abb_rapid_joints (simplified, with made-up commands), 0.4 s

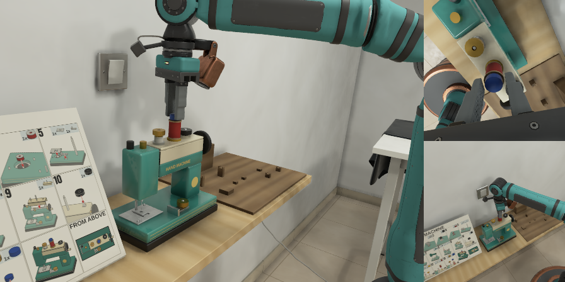R joints -33 -3 91 0 92 137, 533 304 252, 0 0 -100, 97 -25 0, 30. Base. Camera -19 846 405, 61 -75 -27, -76 -65 7
MoveAbsJ [-32.8,-3.1,91.3,0.0,91.9,137.3], v10, fine, tool0;
g_MoveTo 30.4;
Set_base [0.0,0.0,0.0];

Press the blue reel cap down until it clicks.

MoveAbsJ [-32.8,-3.0,89.9,-0.1,93.2,137.3], v30, fine, tool0;
Set_base [0.0,0.1,0.0];
